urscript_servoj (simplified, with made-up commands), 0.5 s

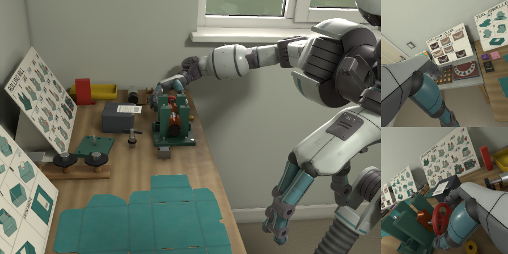R joints 135 131 -122 77 154 -69 -29, 242 -789 59, 36 81 -45, 91 -41 0, 85, tips 21 6 153, 33 111 155, 8 112 154. L joints 7 128 35 134 89 -58 72, 564 209 372, 0 0 -100, -100 0 0, 119, tips 21 14 152, 30 -130 154, 6 -130 154. Torso joints 462. Base. Camera 986 518 758, -48 -74 -47, -85 52 5
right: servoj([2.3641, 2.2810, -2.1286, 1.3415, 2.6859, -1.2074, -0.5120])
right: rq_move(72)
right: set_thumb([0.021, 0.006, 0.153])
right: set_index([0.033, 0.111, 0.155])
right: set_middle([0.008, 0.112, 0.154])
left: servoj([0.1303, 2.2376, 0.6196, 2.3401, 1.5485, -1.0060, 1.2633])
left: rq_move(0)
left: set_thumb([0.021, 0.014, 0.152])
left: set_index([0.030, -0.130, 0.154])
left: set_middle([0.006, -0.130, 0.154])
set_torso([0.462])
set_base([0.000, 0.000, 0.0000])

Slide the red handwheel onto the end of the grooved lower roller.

right: servoj([2.4245, 2.3260, -2.0979, 1.3888, 2.5710, -1.2107, -0.4466])
right: rq_move(104)
right: set_thumb([0.024, 0.040, 0.150])
right: set_index([0.031, 0.094, 0.155])
right: set_middle([0.009, 0.095, 0.152])
